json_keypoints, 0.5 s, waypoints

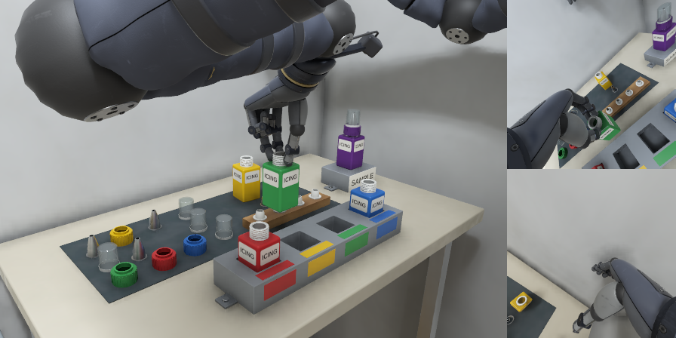R 681 -190 314, 0 0 -100, 100 0 0, 96, tips 15 -12 123, 21 106 124, 4 106 125, -13 107 122, -28 104 102. L 457 15 162, 0 0 -100, -98 22 0, 19, tips 15 -28 124, 24 -62 125, 6 -63 125, -10 -41 57, -21 -41 51. Camera 20 504 374, 67 -66 -34, -70 -72 0
{"right": {"points": [680.9, -189.7, 434.3, 622.7, -189.7, 314.3, 738.7, -189.7, 314.2], "thumb": [14.9, -12.1, 123.1], "index": [21.1, 105.7, 124.2], "middle": [4.0, 106.3, 125.3], "ring": [-12.5, 106.7, 121.6], "little": [-28.1, 104.4, 102.2]}, "left": {"points": [456.8, 15.4, 282.0, 437.7, 19.7, 162.0, 476.0, 11.2, 162.0], "thumb": [15.1, -28.2, 124.0], "index": [23.8, -62.3, 124.9], "middle": [6.1, -62.6, 125.0], "ring": [-9.6, -40.9, 57.2], "little": [-21.5, -40.9, 51.5]}}

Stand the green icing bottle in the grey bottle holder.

{"right": {"points": [680.7, -190.0, 433.9, 622.6, -189.9, 314.0, 738.6, -190.1, 313.9]}, "left": {"points": [390.0, -45.5, 265.4, 378.5, -43.0, 145.3, 402.3, -47.9, 145.4], "thumb": [16.2, -43.3, 120.0], "index": [22.6, -55.0, 122.5], "middle": [5.8, -55.1, 122.1], "ring": [-10.2, -43.6, 55.5], "little": [-21.1, -40.9, 51.3]}}
